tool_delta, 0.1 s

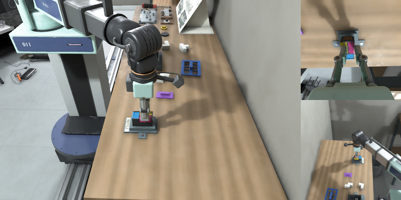R -23 464 486, 0 100 0, -4 0 -100, 21. Camera 531, -1 65 76, 100 2 0

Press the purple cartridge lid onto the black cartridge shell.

R506484486500500501500
